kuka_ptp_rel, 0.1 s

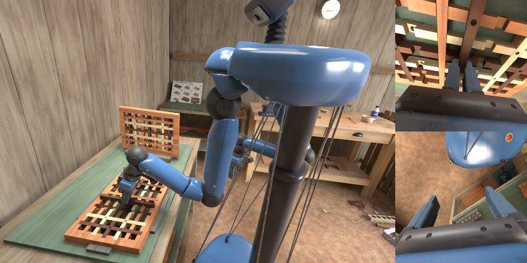R joints -9 -42 138 0 -96 8, 185 -200 800, 0 0 -100, 0 100 0, 94. L joints 35 -5 128 2 -107 -4, 376 411 888, 25 13 -96, -50 87 -2, 13. Torso joints 660. Base. Camera -228 745 1472, 56 -73 -38, -78 -62 6

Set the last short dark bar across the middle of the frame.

L: GRIP(0.0)
